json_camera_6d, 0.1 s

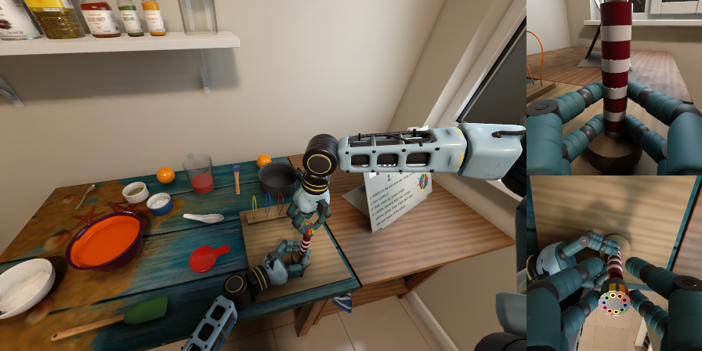R 117 128 538, 0 77 64, 93 -23 28, 20, tips 19 -18 131, 19 18 131, -19 21 132, -19 -20 132. L 119 235 604, 85 -32 41, 52 55 -65, 14, tips 20 15 130, 19 -15 130, -19 -15 130, -19 15 130. Base. Camera 1389, 0 -76 -65
{"right": {"position": [0.117, 0.128, 0.538], "rotation": [-0.358, -0.600, 0.715, 0.934, -0.228, 0.276], "gripper": 0.020, "thumb": [0.019, -0.018, 0.131], "index": [0.019, 0.018, 0.131], "middle": [-0.019, 0.021, 0.132], "ring": [-0.019, -0.020, 0.132]}, "left": {"position": [0.119, 0.235, 0.604], "rotation": [0.011, -0.769, -0.639, 0.519, 0.551, -0.654], "gripper": 0.014, "thumb": [0.020, 0.015, 0.130], "index": [0.019, -0.015, 0.130], "middle": [-0.019, -0.015, 0.130], "ring": [-0.019, 0.015, 0.130]}, "base": [0.000, 0.000, 0.000]}

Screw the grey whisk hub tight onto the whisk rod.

{"right": {"position": [0.125, 0.127, 0.540], "rotation": [0.068, -0.640, 0.765, 0.998, 0.044, -0.051], "gripper": 0.020, "thumb": [0.019, -0.018, 0.131], "index": [0.019, 0.019, 0.131], "middle": [-0.019, 0.000, 0.125], "ring": [-0.019, -0.001, 0.125]}, "left": {"position": [0.119, 0.237, 0.606], "rotation": [0.015, -0.770, -0.637, 0.520, 0.550, -0.653], "gripper": 0.001, "thumb": [0.019, -0.021, 0.107], "index": [0.019, 0.035, 0.073], "middle": [-0.019, 0.035, 0.075], "ring": [-0.019, -0.036, 0.076]}, "base": [0.000, 0.000, 0.000]}
